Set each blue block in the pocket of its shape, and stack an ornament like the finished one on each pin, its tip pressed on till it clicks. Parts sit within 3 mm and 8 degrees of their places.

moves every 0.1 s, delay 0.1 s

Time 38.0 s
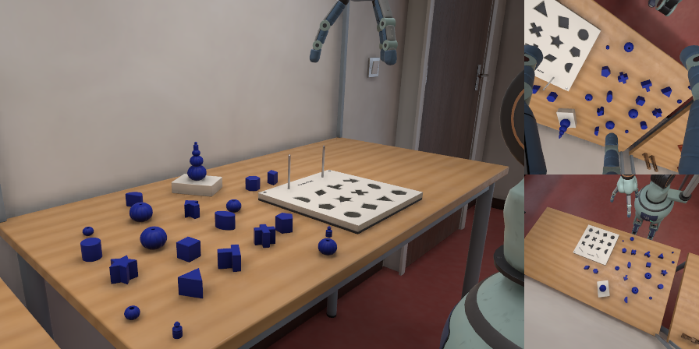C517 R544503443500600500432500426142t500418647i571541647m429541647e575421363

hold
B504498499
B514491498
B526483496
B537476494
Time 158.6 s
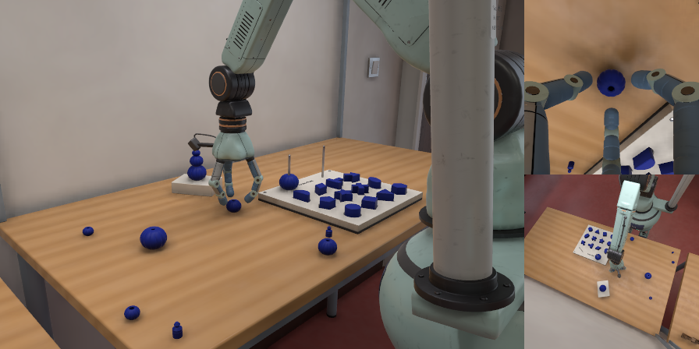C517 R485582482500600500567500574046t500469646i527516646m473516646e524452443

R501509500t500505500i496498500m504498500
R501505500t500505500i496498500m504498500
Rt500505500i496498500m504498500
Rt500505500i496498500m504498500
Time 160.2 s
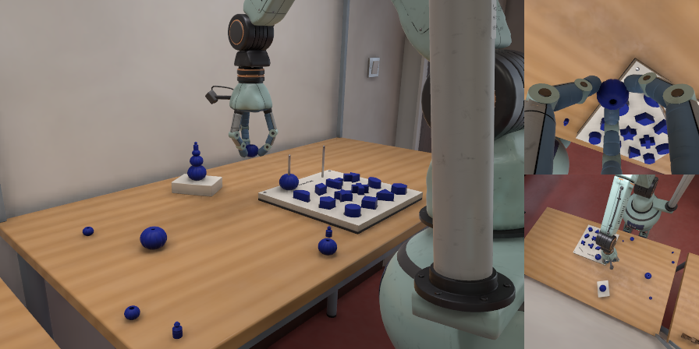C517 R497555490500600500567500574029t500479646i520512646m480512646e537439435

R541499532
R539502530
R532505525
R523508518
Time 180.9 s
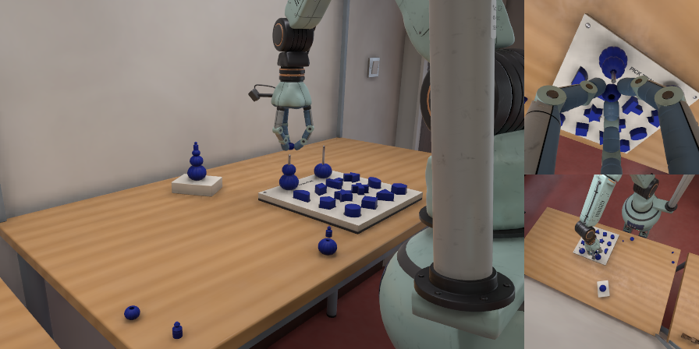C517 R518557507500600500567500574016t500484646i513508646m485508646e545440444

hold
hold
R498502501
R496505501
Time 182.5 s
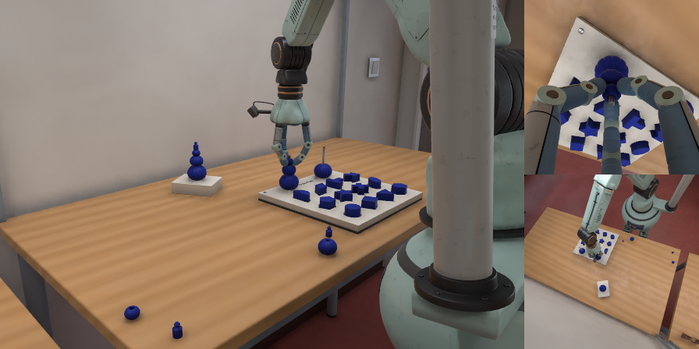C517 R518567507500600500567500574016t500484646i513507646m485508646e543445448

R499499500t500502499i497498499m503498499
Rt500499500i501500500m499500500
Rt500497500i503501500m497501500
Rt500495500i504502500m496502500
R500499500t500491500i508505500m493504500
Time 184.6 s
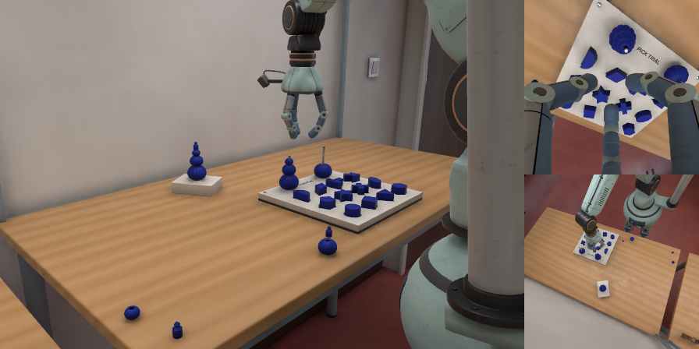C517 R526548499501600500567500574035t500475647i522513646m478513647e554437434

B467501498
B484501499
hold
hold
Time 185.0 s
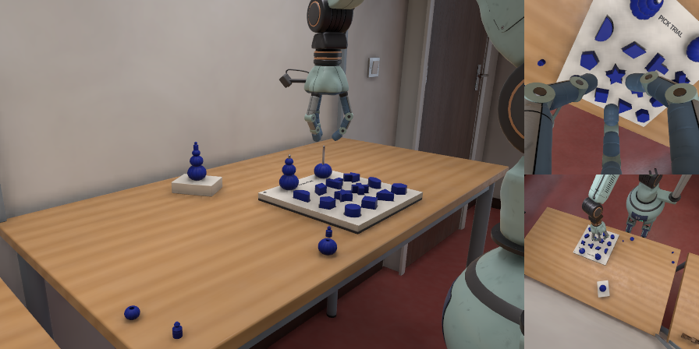C517 R536547490500600500567500574035t500475647i522513646m478513647e564437423

hold
hold
hold
hold
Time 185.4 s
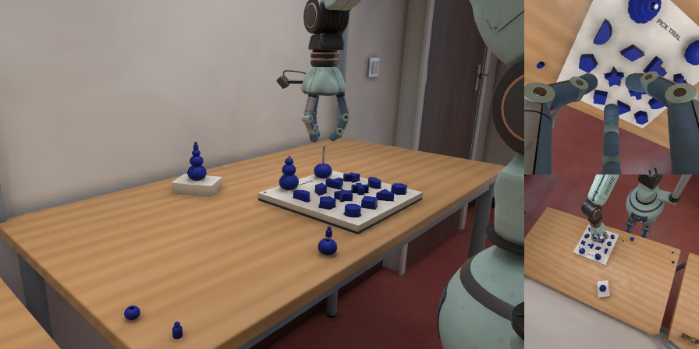C517 R535547491500600500567500574035t500475647i522513646m478513647e563437423

hold
R500505489t500490500i508505500m492505500
R499510477t500489500i510506500m491506500
R498514465
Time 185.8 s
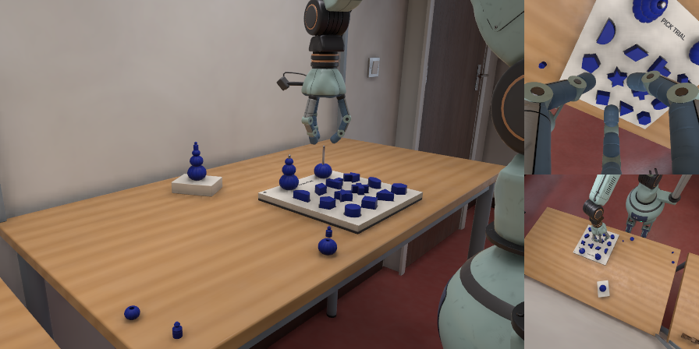C517 R534549488500600500567500574044t500469647i525515647m474515647e564437422

R498517458
R498520453
R497520452
R497521452
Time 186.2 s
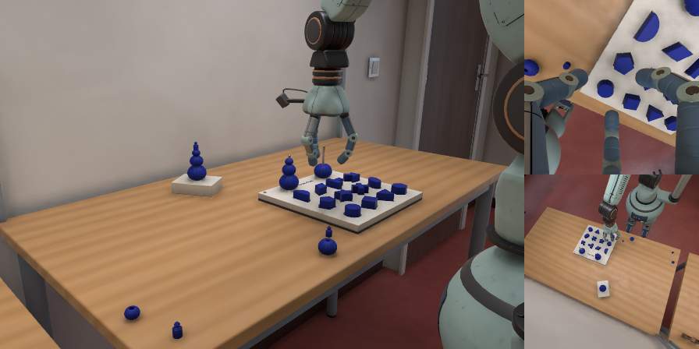C517 R533557469500600500567500574057t500464647i532518647m469518647e564433415

R498521452
R498521453
R498521453
R498523455
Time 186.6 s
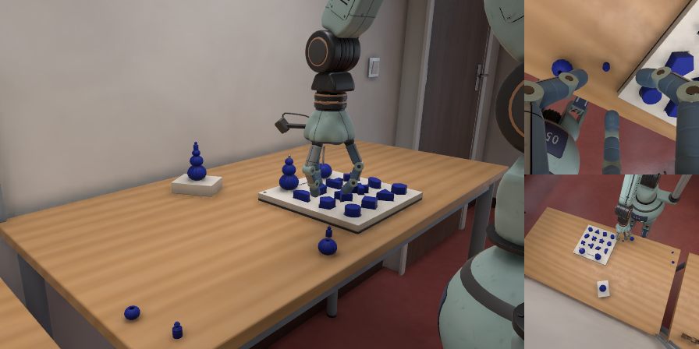C517 R532566448500600500567499574057t500464647i532518647m469518647e562431410

R498525458
R498525468
R499521479
R500513489
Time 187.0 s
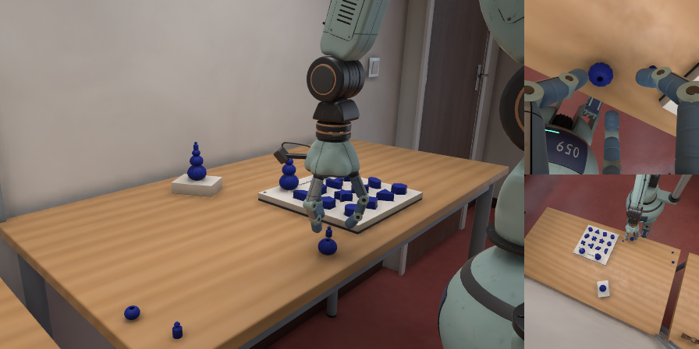C517 R531576432501600500567499574057t500464647i532518647m469518647e557433409

hold
hold
R500500500
R499501500t500505500i496498500m505497500
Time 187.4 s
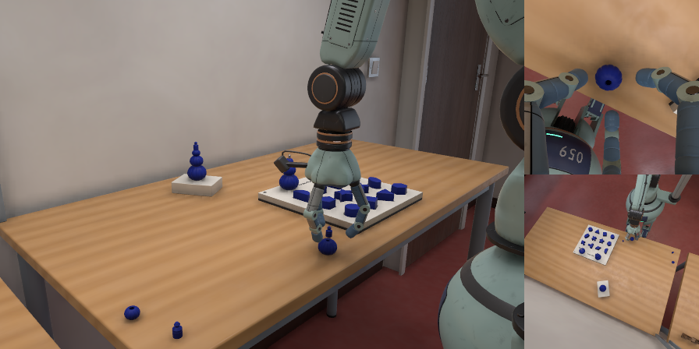C517 R531578431500600500567500574057t500464647i532518647m469518647e554434410

R499505499
R499510498t500505500i496497500m505497500
R499513498t500505500i496497500m505497500
R499515499t500505500i496498500m505497500
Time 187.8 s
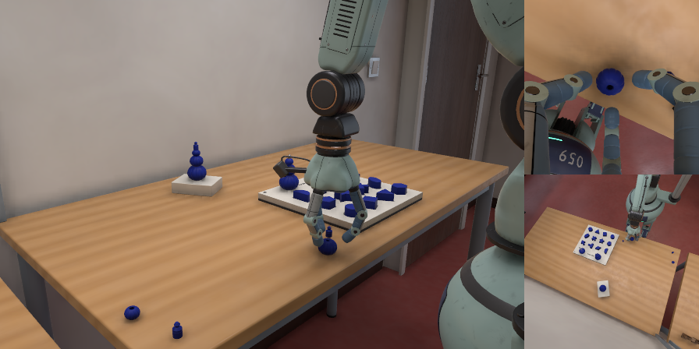C517 R531581430500600500567500574047t500469646i528516647m474516647e552436411

R500513499t500505500i496498500m505497500
R500509500t500505500i496498500m505497500
R500504500t500505500i496498500m505497500
Rt500505500i496498500m505497500
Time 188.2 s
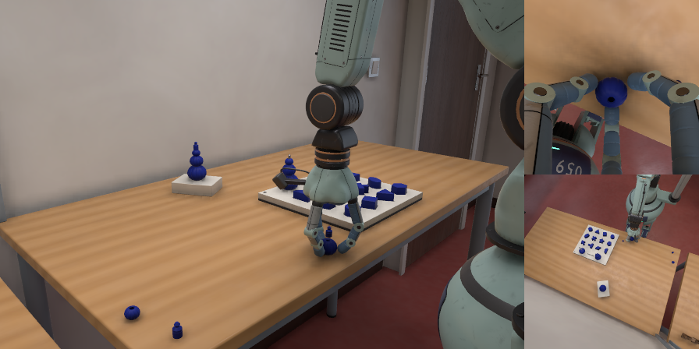C517 R531586430500600500567500574034t500475646i523514647m479512647e548439414

Rt500505500i496498500m505497500
Rt500502499i497498499m503498498
R500499500t500505498i493496497m508495496
R500492500t500508496i489493495m512493494
R500482501t500509496m512493494
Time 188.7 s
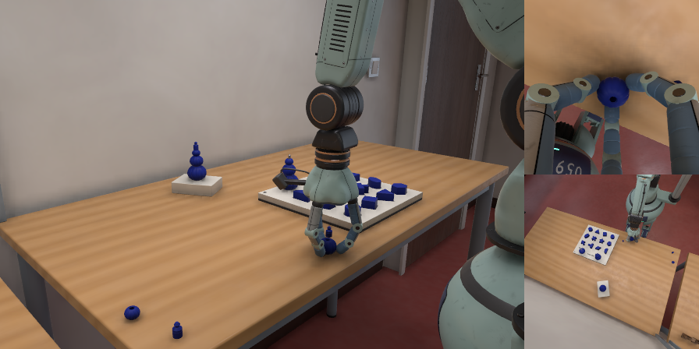C517 R531586430500600500567500574030t500477647i522513647m481511647e548439415

R501470505
R502461511i489494495
R503459520m511493495
R503461529
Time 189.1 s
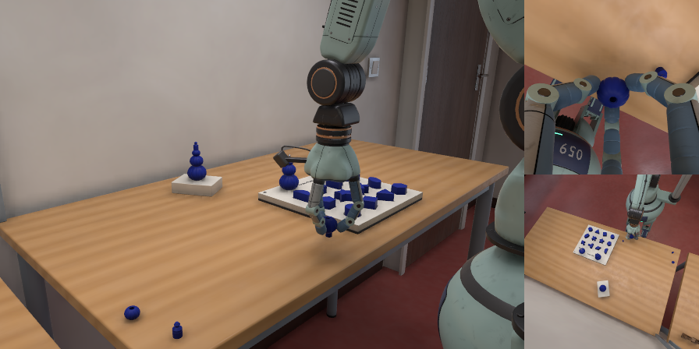C517 R531574432500600500567500574029t500478646i521512646m482511647e558432407

R504467538
R504474544
R505481548
R505486549
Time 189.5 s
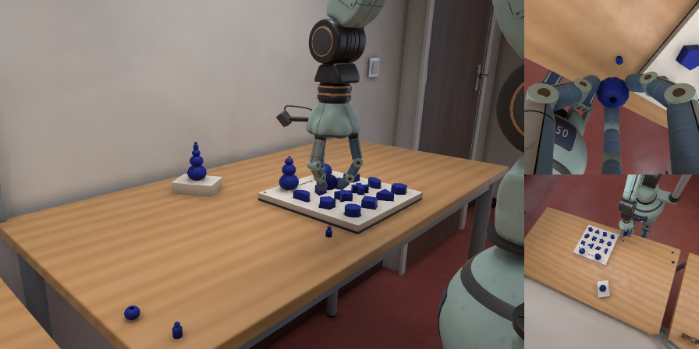C517 R533559448500600500567501574029t500478646i521512646m482510647e566428405

R505490550
R505493551
R505496551
R505498552
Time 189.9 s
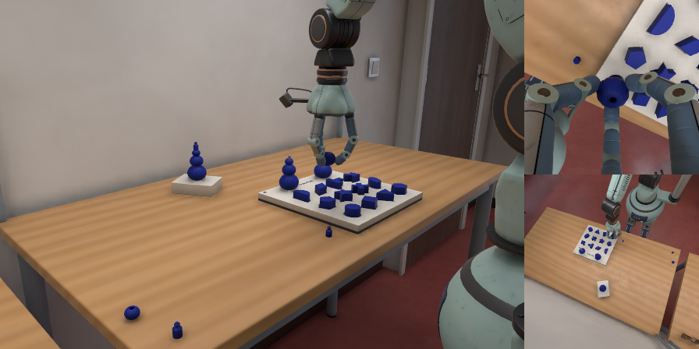C517 R535554469500600499567501574029t500478646i521512646m482510647e565432413

R506500551
R506500551
R505500551
R505501551
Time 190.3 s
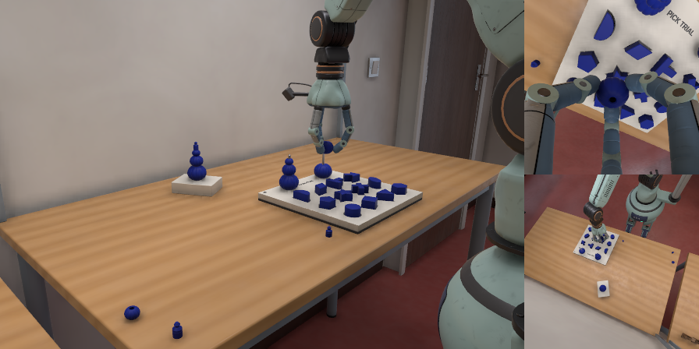C517 R538554492500600499567501574029t500478646i521512646m482510647e563439427

R505501551
R505502551
R506502550
R505503547
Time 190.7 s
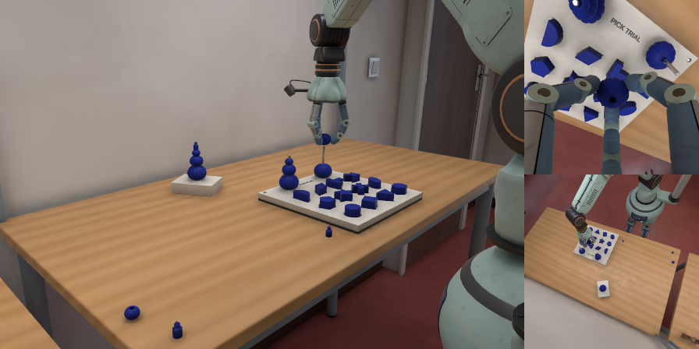C517 R540554514500600499567501574029t500478646i521512646m482510647e563451441

R505505539
R503506529
R502504516
hold
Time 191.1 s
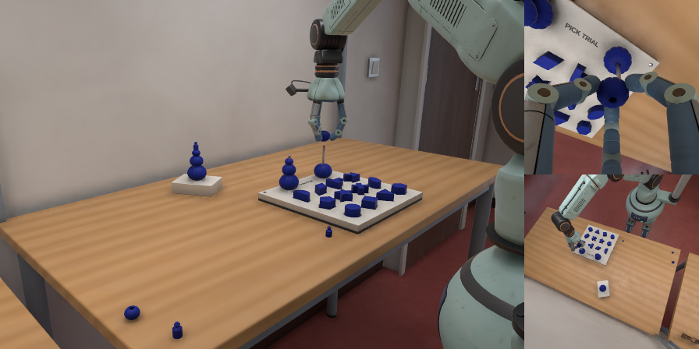C517 R542556531500600499567500574029t500478646i521512646m482510647e563465452

hold
hold
hold
hold
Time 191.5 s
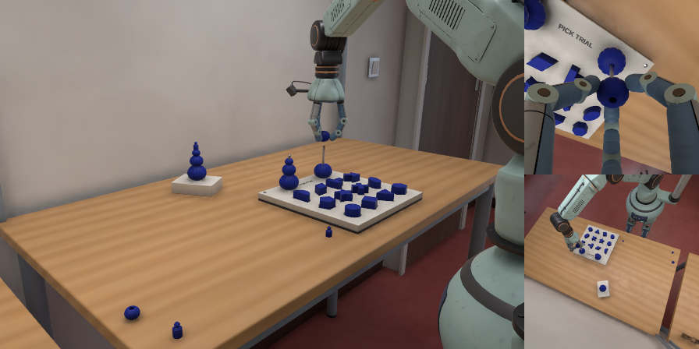C517 R542557532500600500567500574029t500478646i521512646m482510647e563466453

R499499500
R499499501
R499500501
hold
hold
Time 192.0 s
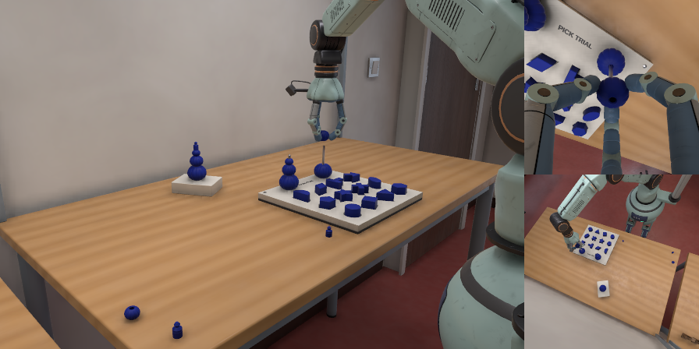C517 R542556533500600500567500574029t500478646i521512646m482510647e563466453

hold
R501501499
R502503498
R502504498
R502504498
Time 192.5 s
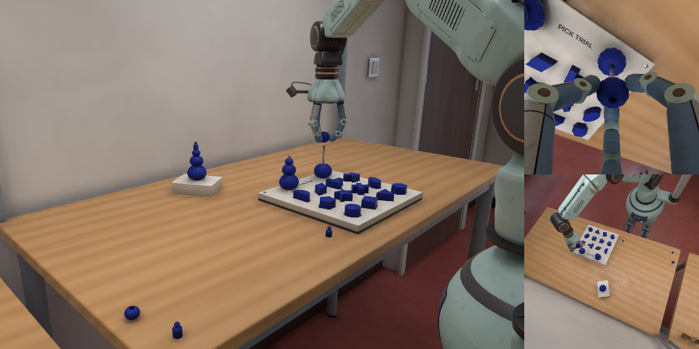C517 R543557532500600500567500574029t500478646i521512646m482510647e563465453

R501504499
R500503500
R500505500
R500508500
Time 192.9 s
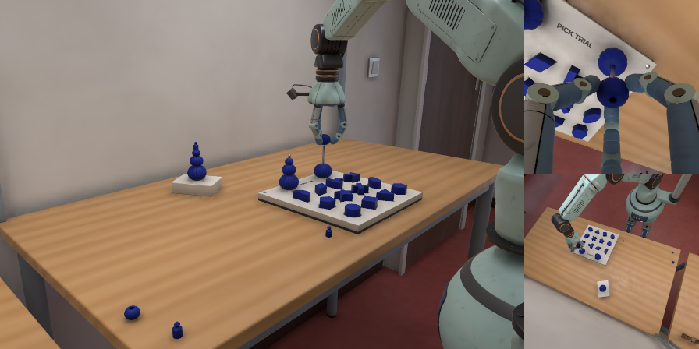C517 R543559532500600500567500574029t500478646i521512646m482510647e563466453

R500513500
R500517500
R500521500
R500522500
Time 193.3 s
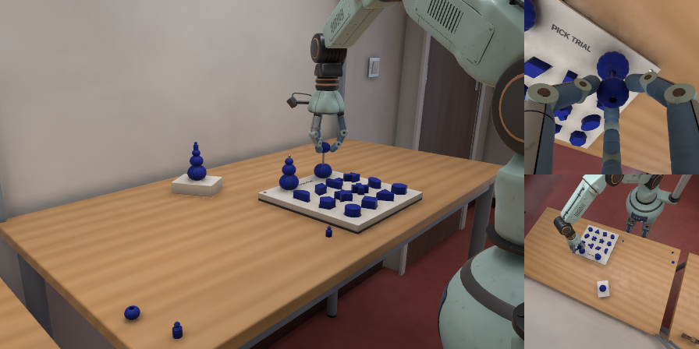C517 R543565532500600500567500574029t500478646i521512646m482510647e563468454

R500519499
R500513500
R500507500
hold
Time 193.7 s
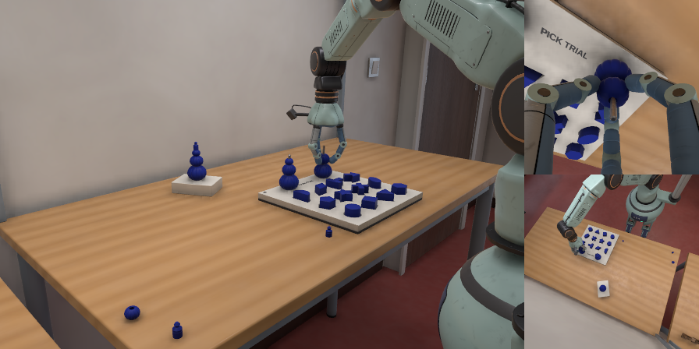C517 R543572532500600500567500574029t500478646i521512646m482510647e563471456

hold
Rt500506497i493495497m508495496
R500499500t500502499i497498499m503498499
Rt500499500i501501500m499501500
Rt500497500i503502500m497502500
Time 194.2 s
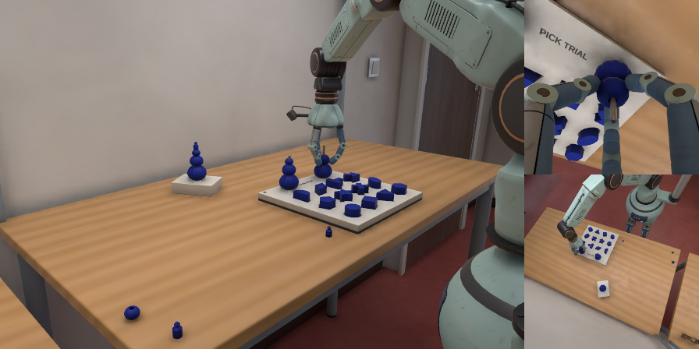C517 R543573532500600500567500574029t500478646i521512646m481511647e562471456

Rt500495500i504502500m496502500
R500498500
R500488500i501500500m496502500
R500475500
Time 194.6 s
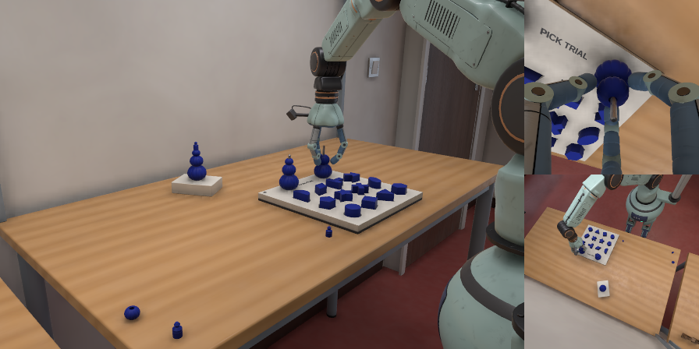C517 R543572532500600500567500574038t500473646i525514646m478513647e562471456

R500461500
R500452498
R500449493
R499448488
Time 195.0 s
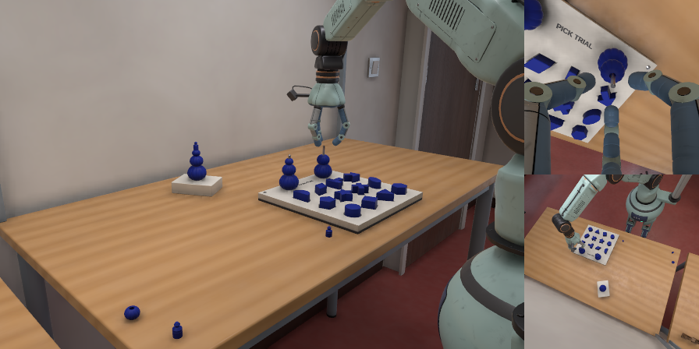C517 R543557531500600500567500574041t500472646i525514646m475514647e564464452

R498452479
R497456470
R496464462
R495472456
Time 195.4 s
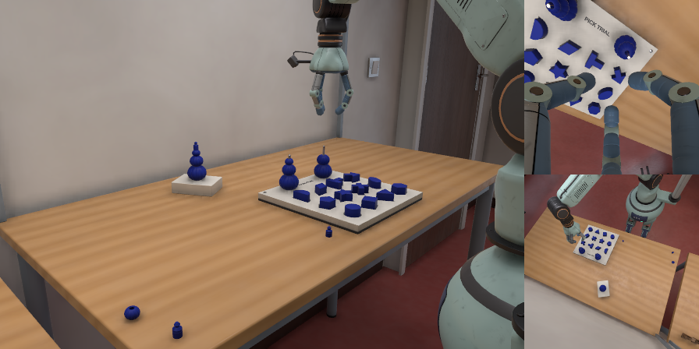C517 R542536523500600500567500574041t500472646i525514646m475514647e565451441

R495481451
R495487447
R495492446
R494497447
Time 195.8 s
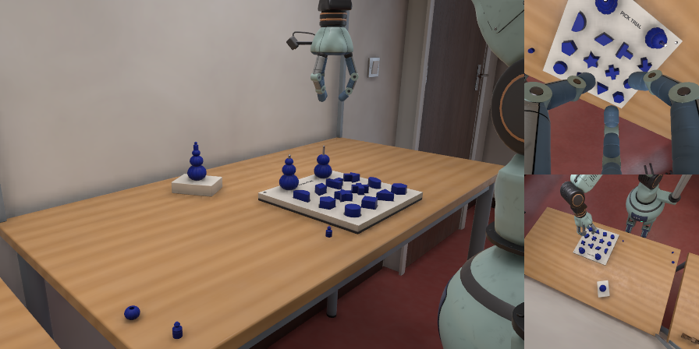C517 R540526502500600501567499574041t500472646i525514646m475514647e567436423

R494502447
R495506446
R495512448
R495518450
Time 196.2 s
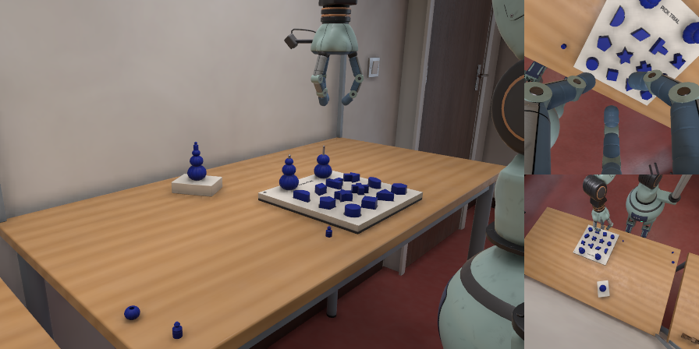C517 R537526479500600501567499574041t500472646i525514646m475514647e571427406

R495527454
R496534459
R497540467
R497545475
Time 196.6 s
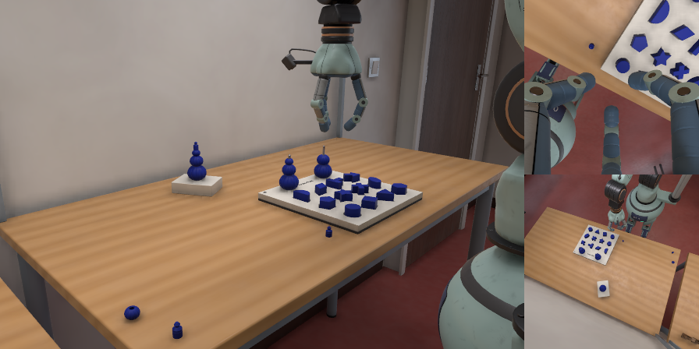C517 R535538459501600500567499574041t500472646i525514646m475514647e573425398

R498550482
R499552489
R499552494
R500551497
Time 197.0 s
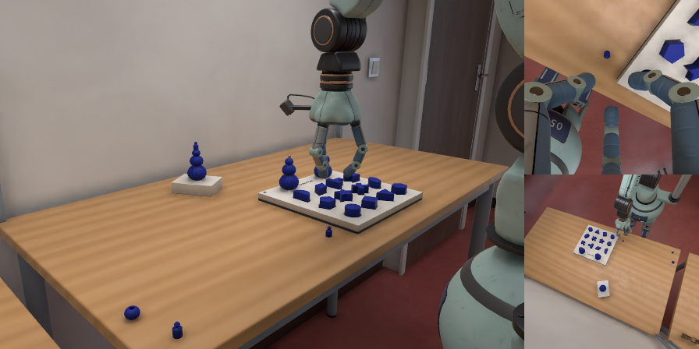C517 R534559450501600500567500574041t500472646i525514646m475514647e566428405

R500543499
R500533500
R500517500
R500505500
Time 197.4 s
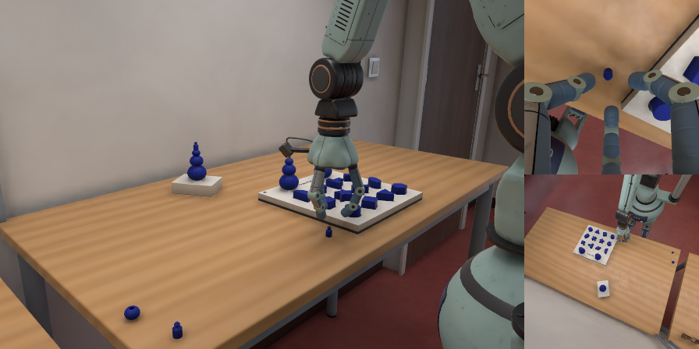C517 R534578449501600499567500574041t500472646i525514646m475514647e556437418

hold
hold
R501505498t500504500i496498500m505497499
R501510496
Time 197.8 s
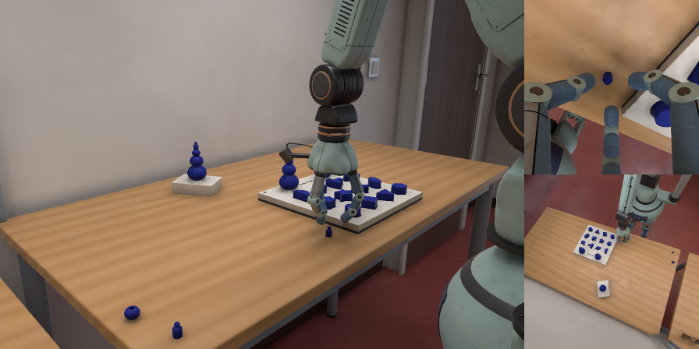C517 R534579449500600500567500574041t500472646i525514646m475514647e556438418

R500513497t500504500i496498500m505497500
R500514498t500504500i496498500m504498500
R500513499t500504500i496498500m504498500
R500509500t500504500i496498500m504498500
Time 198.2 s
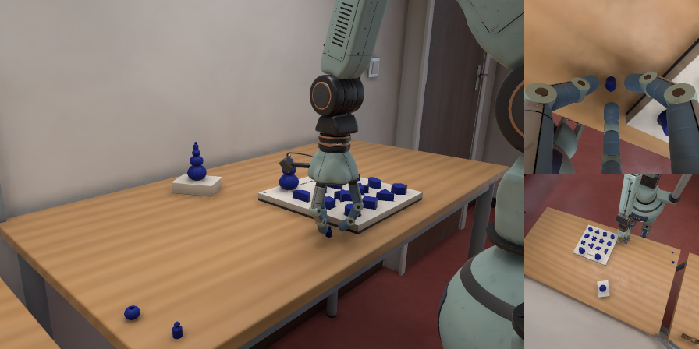C517 R535584448500600500567500574030t500477646i521512646m480511647e553440421

Rt500504500i496498500m504498500
R500501500t500504500i496498500m504498500
Rt500504500i496498500m504497500
Rt500504500i496498500m504497500
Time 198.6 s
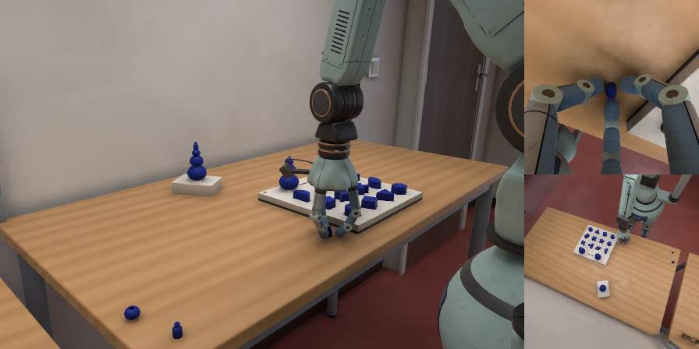C517 R535587448500600500567500574020t500482646i516509647m485509647e552442423

Rt500504500i496497500m504497500
Rt500504500i496497500m505498500
Rt500504500i496497500m505498500
Rt500502499i497498498m503498498
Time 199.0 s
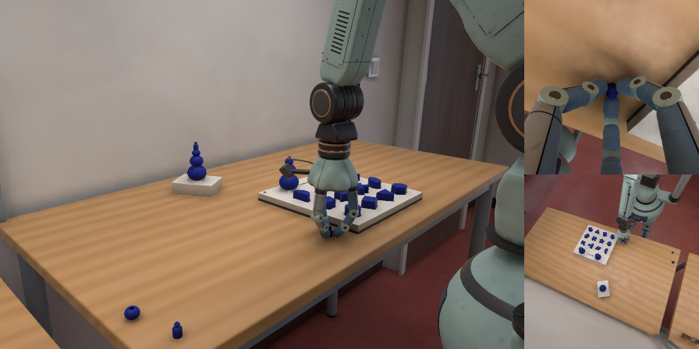C517 R535587448500600500567500574010t500487647i512507647m489506647e552442423

Rt500505497i492495495m508495495
Rt500509494i487493491m513493491
Rt500510495i486493492m513493492
R500492500t500510495i487493492
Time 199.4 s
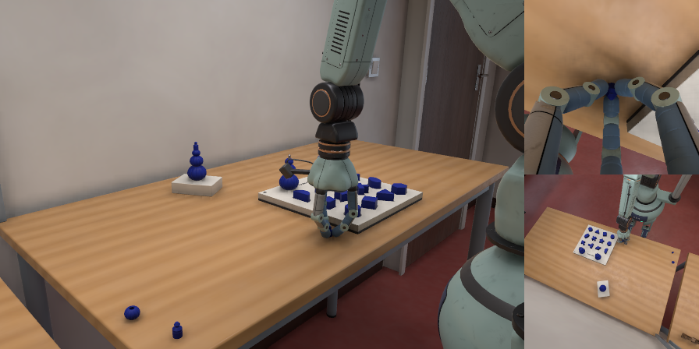C517 R535587448500600500567500574008t500487646i511506646m491505646e552442423

R500482501i488493493
R499468504
R498457507i488492493
R496453515
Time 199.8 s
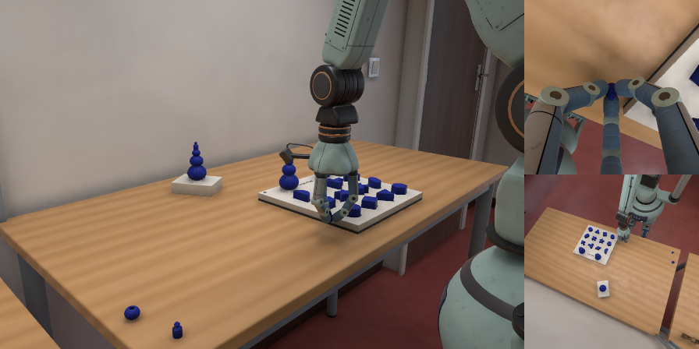C517 R534577449500600500567500574008t500487646i511506646m491505646e556437418

R493454524
R490461536
R488471544
R486482550
